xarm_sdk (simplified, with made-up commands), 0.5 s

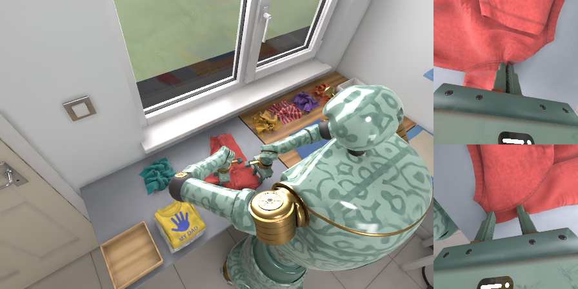R 320 -50 20, 2 8 -100, 99 -16 0, 42. L 398 118 27, -1 1 -100, -92 39 1, 3. Base. Camera -31 490 1049, 49 -37 -79, -55 -83 5
right.set_servo_cartesian([320.2, -50.0, 20.0, 179.9, -4.9, 81.1])
right.set_gripper_position(328)
left.set_servo_cartesian([397.8, 118.2, 26.7, 179.4, 0.2, -113.2])
left.set_gripper_position(27)
base.move(0.0, 0.0, 0.0)

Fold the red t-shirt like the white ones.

right.set_servo_cartesian([321.5, -49.8, 14.5, 179.9, -4.9, 81.1])
right.set_gripper_position(305)
left.set_servo_cartesian([397.8, 118.2, 26.7, 179.3, 0.2, -113.1])
left.set_gripper_position(0)
base.move(0.2, 0.0, 0.0)
